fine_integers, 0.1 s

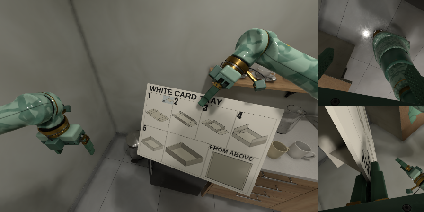R 431 -103 640, -30 56 -77, -84 23 49, 3. L 307 338 478, 0 0 -100, 8 -100 0, 110. Base. Head 6 40. Camera 98 9 895, 76 7 -65, 10 -100 0
43122,-10266,63992,-16025,24093,10348,280,30722,33785,47763,-31348,-1236,-49,11000,0,0,0,982,7014

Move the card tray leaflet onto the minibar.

42973,-10339,64103,-16015,24098,10406,48,30589,33735,47812,-31345,-1237,-68,11000,1693,83,-259,977,7013
